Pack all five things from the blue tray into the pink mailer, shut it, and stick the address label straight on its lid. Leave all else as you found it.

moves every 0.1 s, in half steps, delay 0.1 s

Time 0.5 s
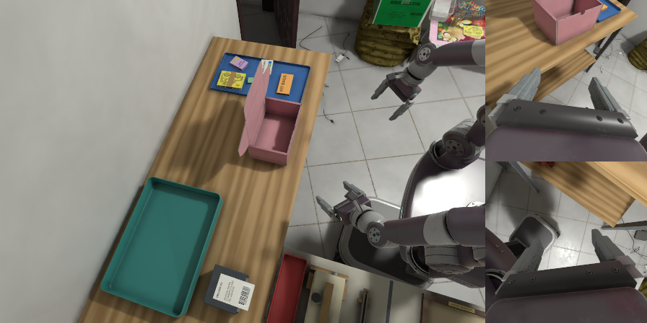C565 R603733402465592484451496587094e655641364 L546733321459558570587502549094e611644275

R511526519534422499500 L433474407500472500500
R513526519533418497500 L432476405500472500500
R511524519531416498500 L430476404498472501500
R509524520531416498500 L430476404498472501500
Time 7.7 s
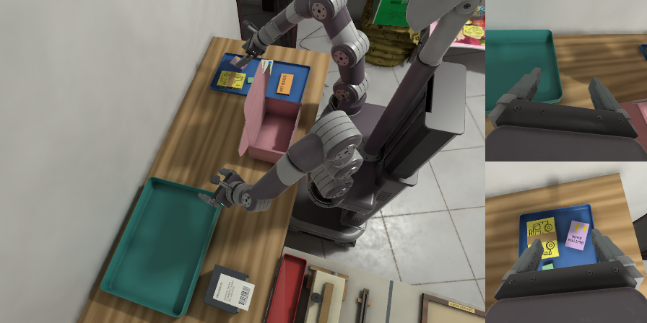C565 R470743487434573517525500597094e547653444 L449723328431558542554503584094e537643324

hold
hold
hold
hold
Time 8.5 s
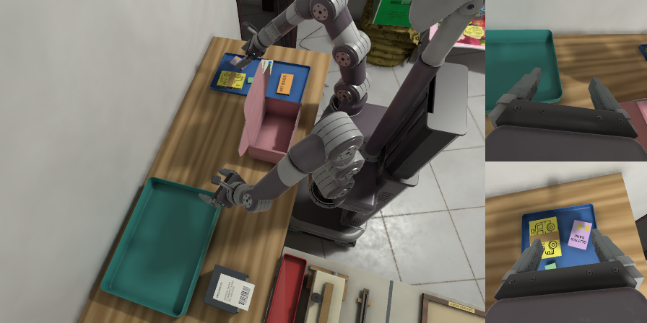C565 R468744483434573517525500597094e547653444 L449723328431558542554503584094e536643324

R465508432
R470506440
R481504458
R492502477
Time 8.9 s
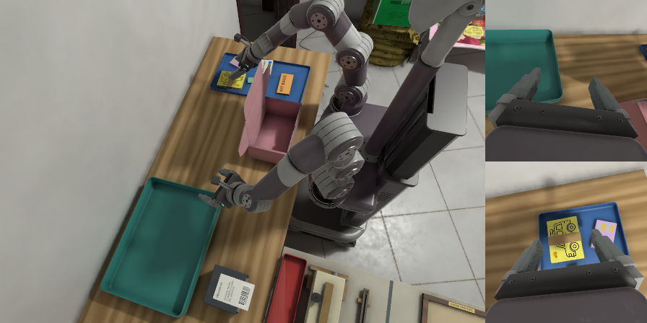C565 R461745471434573518526500597094e544655438 L449723328431558542554503584094e536643324

hold
R501498497
hold
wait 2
R487522505
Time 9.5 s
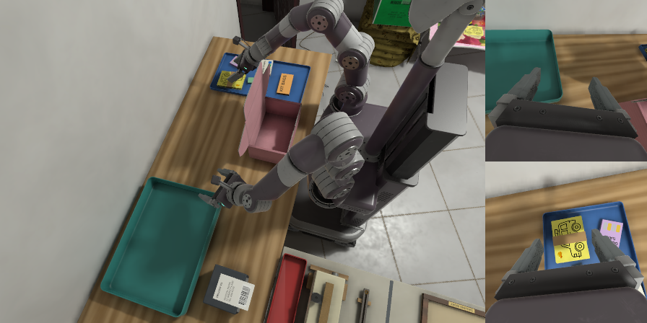C565 R461746469434573517525500597094e543655436 L449723328431558543554503584094e536643324

R472544510500498500500
R472550510
R482544509
R489538504
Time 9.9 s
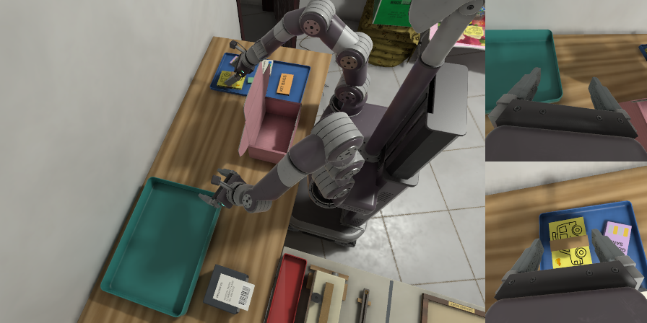C565 R456753470434573517524500597094e538662439 L449723328431558542554503584094e536643324

R494532502
R498518501
hold
R502498499
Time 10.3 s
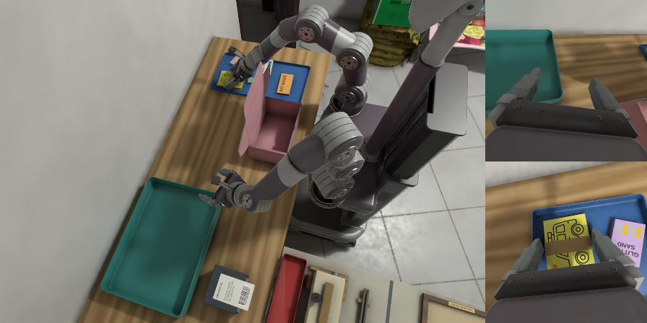C565 R454760471434573517525500597094e535668440 L449723328431558543554503584094e536643324

R502498499501500502489
hold
R502498499500500500500
hold
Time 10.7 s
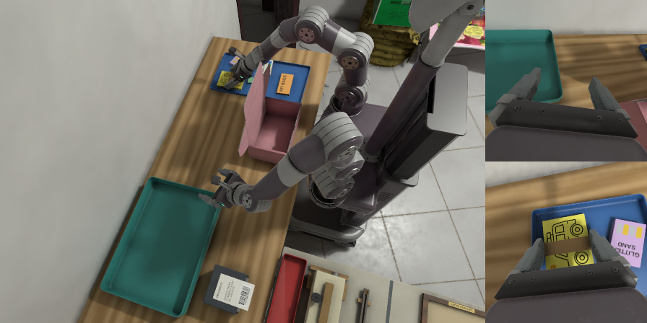C565 R454760471434573517525500597086e536669440 L449723328431558543554503584094e536643324

R503498501500500500497
hold
R502498499
hold
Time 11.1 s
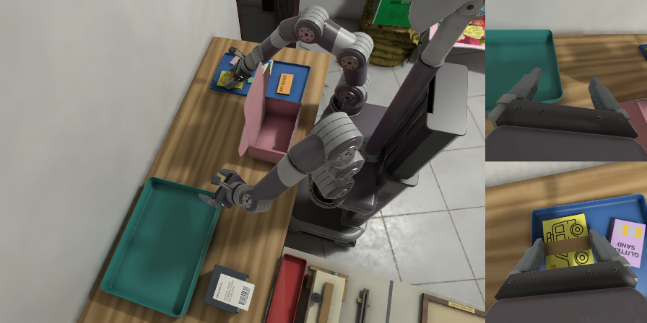C565 R454760471434573517524500597086e536668440 L449723328431558543554503584094e536643324

hold
R506462498500498500500
R510426492500494500500
R517400481500482500500
R522392471498470501500
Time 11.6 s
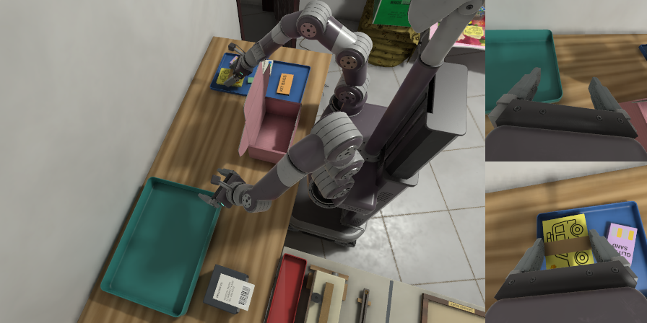C565 R455753470433573516523500597086e538662439 L449723328431558543554503584094e536643324

R527384463498460501500
R536380458500454500500
R554382455499452498500
R571390454499450498500
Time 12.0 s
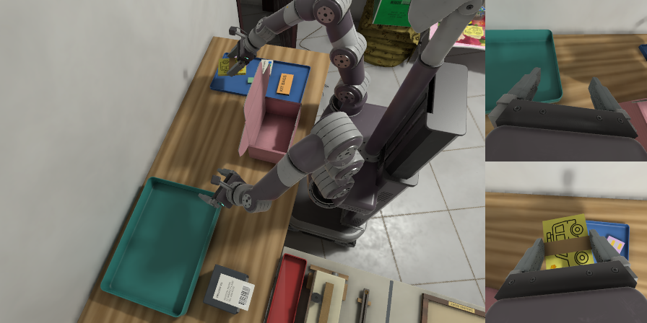C565 R460729463431572497496500600086e550648435 L449723328431558543554503584094e536643324

R587404452499450498500
R602416453499450498500
R616430455499450498500
R624444456499452498500
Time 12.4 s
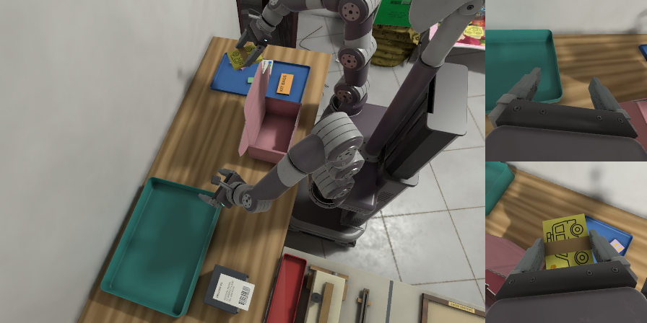C565 R478708452437573474461499592086e566643428 L449723328431558543554503584094e536643324

R627454451497452499500
R626464443497450499500
R611486425499450498500
R587514404499450498500
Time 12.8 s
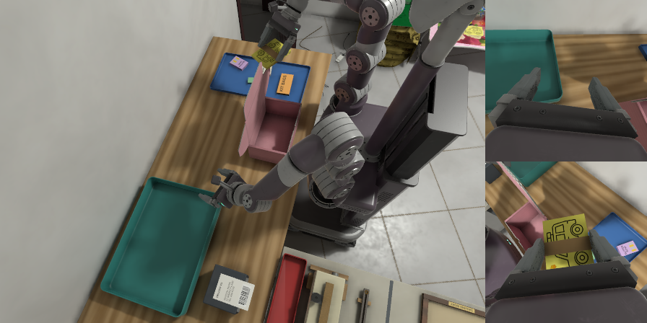C565 R504698442449573454432499573086e577642418 L449723328431558543554503584094e536643324

R547544392499456498500
R508566391499466498500
R482576396499474498500
R469580401498478501500
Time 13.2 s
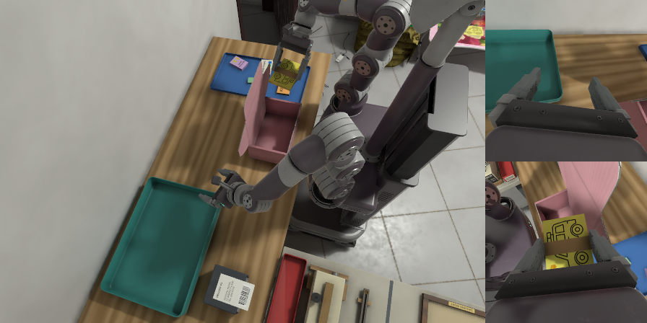C565 R514707420466574441413500549086e584642413 L449723328431558542554503584094e536643324

R465582402499480503500
R465580406499484503500
R472568421500486500500
R481550439500490500500
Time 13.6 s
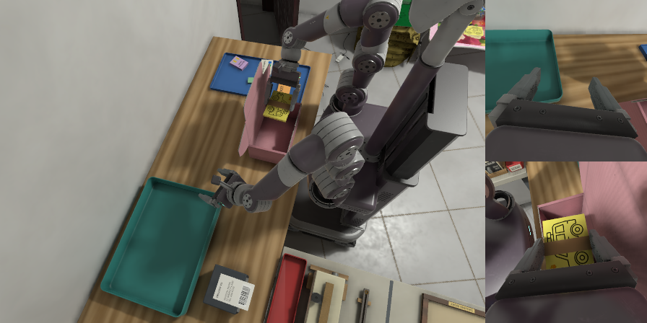C565 R507724399476573436407500536086e575642420 L449723328431558542554503584094e536643324

R490528465499494503500
R495510487
R499502498
hold
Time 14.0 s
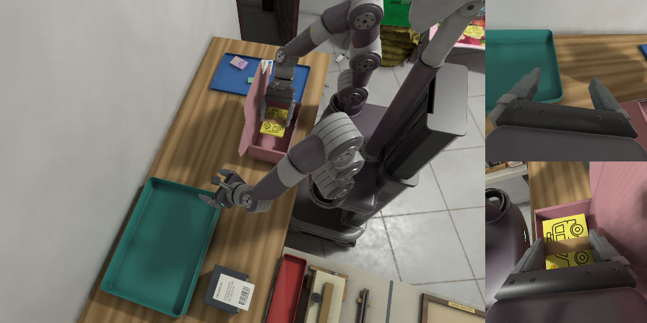C565 R504732390479573435405500531086e566643421 L449723328431558543554503584094e536643324

hold
R501528491
R502560480
R500584475
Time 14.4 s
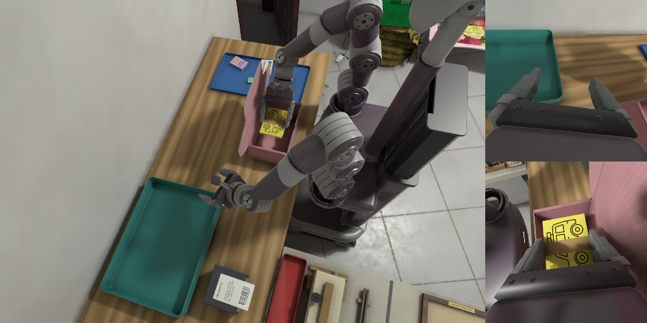C565 R503734389479573435405499531086e564644421 L449723328431558543554503584094e536643324

R499592473
R500582477500500500500
R503564484
R504550492e463530496 Le500498500
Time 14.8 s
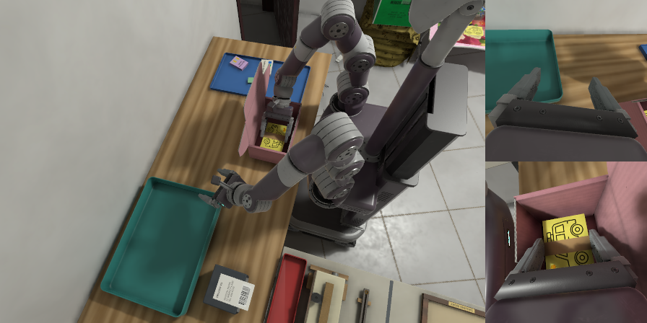C565 R503752383479573435405500530086e548650421 L449723328431558542554503584094e536643324

R504540499
R503522501
hold
hold
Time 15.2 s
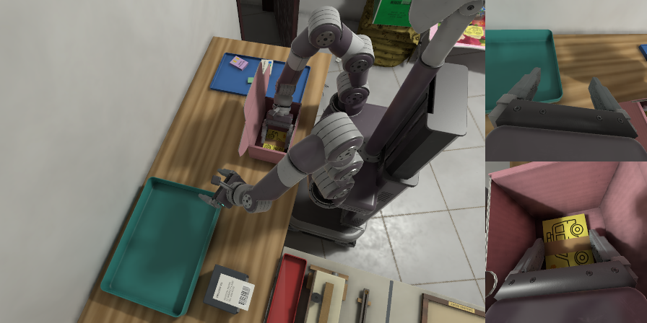C565 R503761382479573435405500530086e541655420 L449723328431558543554503584094e536643324

R502498499502500499510
hold
hold
hold
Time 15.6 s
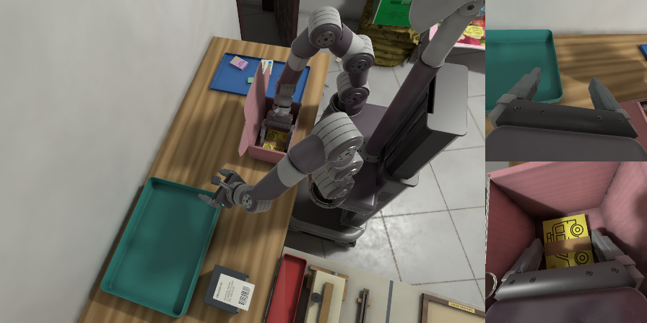C565 R503761382479573435405500530094e541655420 L449723328431558543554503584094e536643324

R501494502
R501468504
R502438506
R506408517
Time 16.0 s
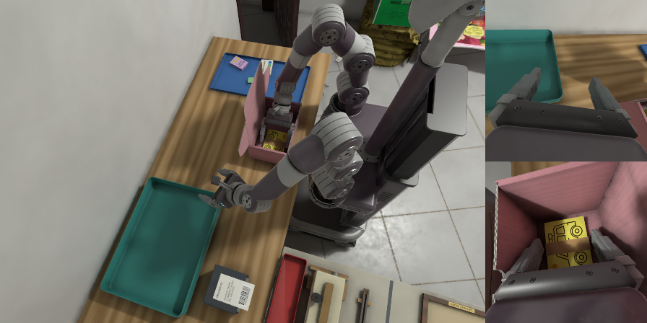C565 R503756383479573435405500531094e544653420 L449723328431558543554502584094e536643324

R514392533498498501479
R528396554
R542412570499496498500
R552444588
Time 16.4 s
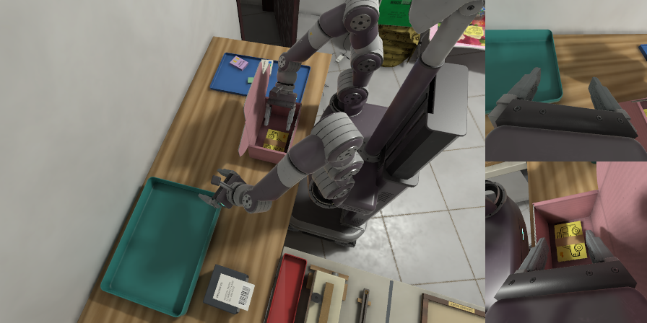C565 R507735391479573435405499530073e564644422 L449723328431558543554502584094e536643324

R553480602499494498500
R541508611
R531526616501494497500
R521536620
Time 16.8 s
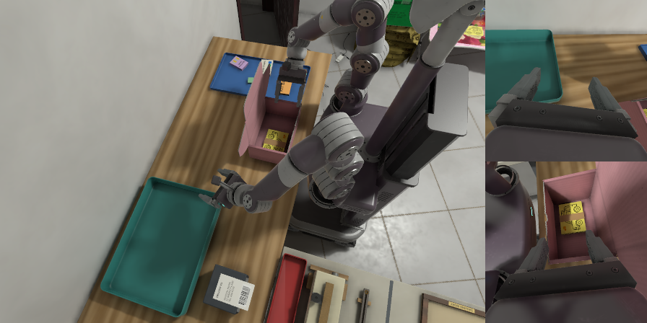C565 R517732413481573434404499527073e571643423 L449723328431558543554502584094e536643324

R515538620
R509536622500498500500
R505534621
R502534620
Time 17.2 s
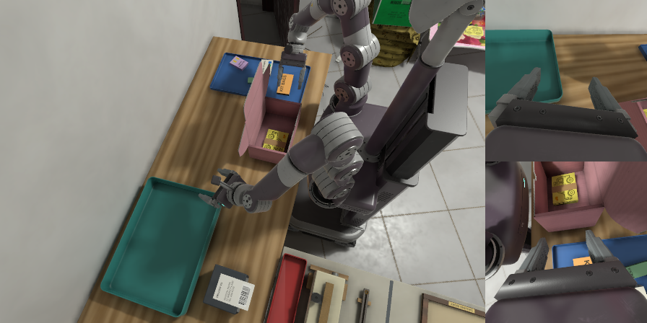C565 R520739439482572433403500525073e561647439 L449723328431558543554502584094e536643324

R502530614
R500524591
R499518564
R499508534
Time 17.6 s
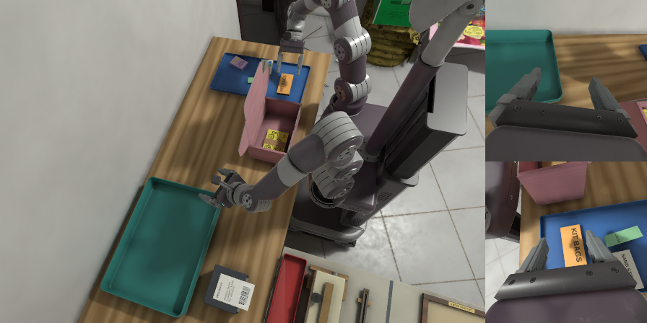C565 R520745461483572433403500525073e555655456 L449723328431558543554503584094e536643324

hold
R500500500
hold
hold
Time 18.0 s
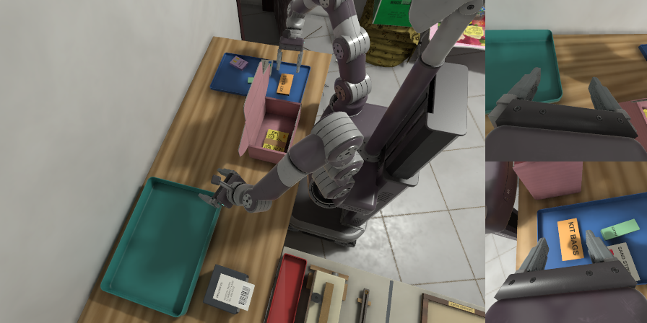C565 R520746464483573434403500525073e555657459 L449723328431558543554503584094e536643324

hold
R495522485
R489544470500498500492
R489550470
R493544479
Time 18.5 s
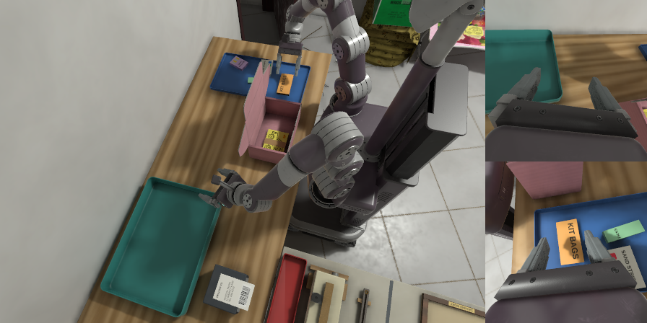C565 R519751461483573433403500525065e552658459 L449723328431558542554503584094e536643324

R497538486
R501534491
R501520496
hold
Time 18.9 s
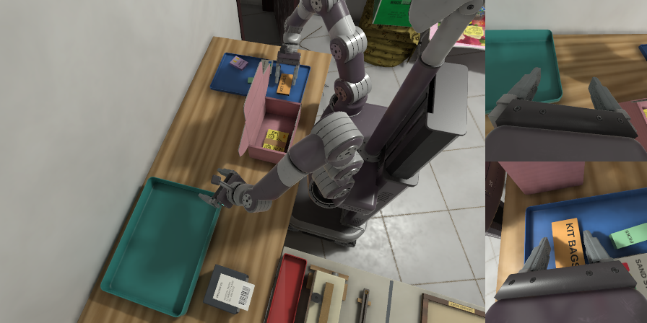C565 R517760457483573433403500524065e549662462 L449723328431558542554503584094e536643324

hold
R502498499502500499487
hold
hold
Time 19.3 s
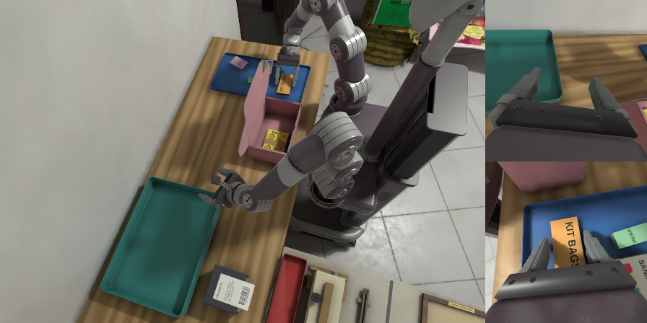C565 R517761457483573434403500524063e549663462 L449723328431558542554503584094e536643324

hold
hold
R502498499501500502497
hold
R502498499500500500500
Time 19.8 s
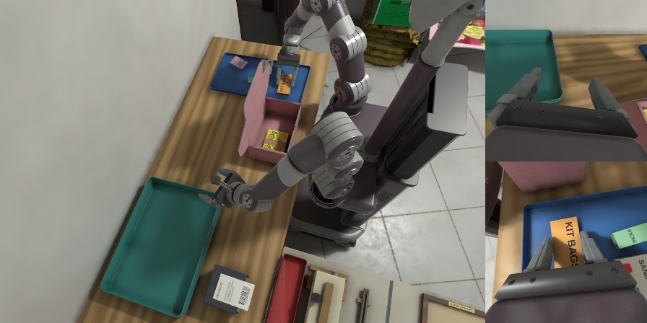C565 R517761457483573434403500524054e549662462 L449723328431558542554503584094e536643324

hold
R500494500
R501466497
R501436491
R502414463500502500500
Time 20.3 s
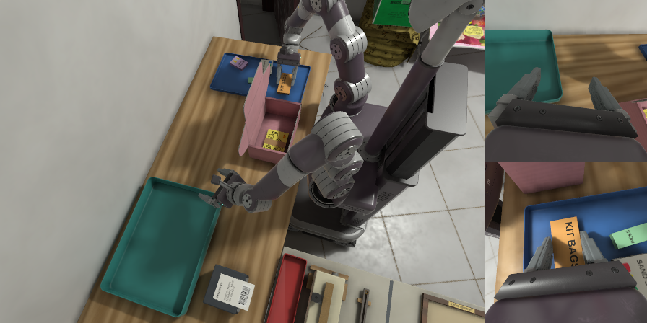C565 R517758457483573434403500524054e550661461 L449723328431558542554503584094e536643324

R500404434
R498408411
R494420398498502501500
R486442388
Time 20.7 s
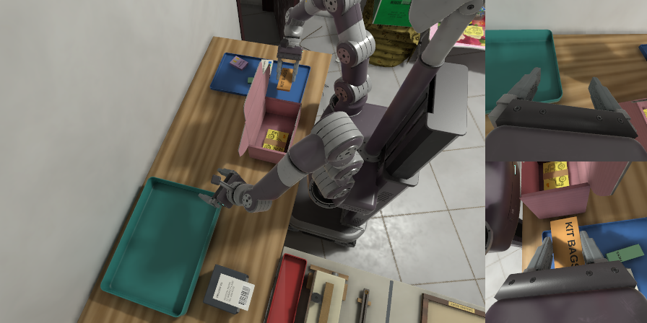C565 R517739445483574435403500525054e558649444 L449723328431558542554503584094e536643324

R480462382498502501500
R474480378
R471492375498504501500
R469500375
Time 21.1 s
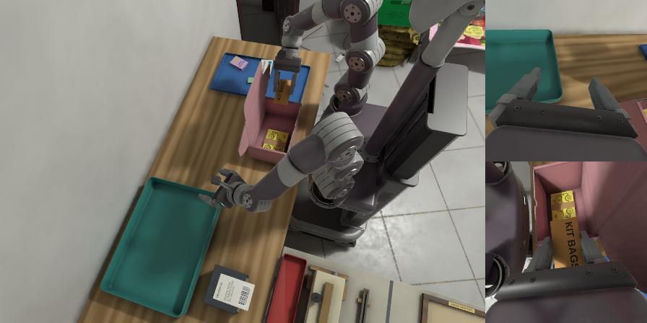C565 R512730420482574435404499527054e566644427 L449723328431558542554503584094e536643324

R469506384496504501500
R478506408
R484504436498502501500
R490502465498502501500
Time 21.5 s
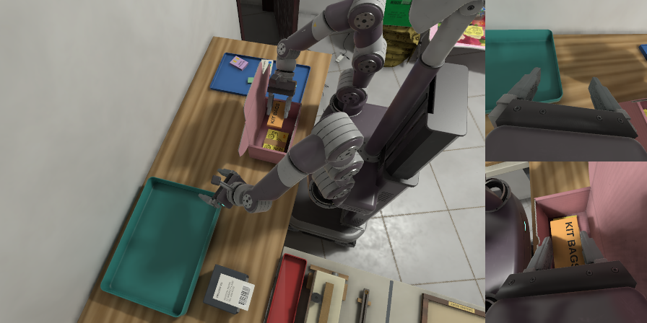C565 R506732396480574435404500529054e568644422 L449723328431558542554503584094e536643324

hold
hold
R500498500
hold
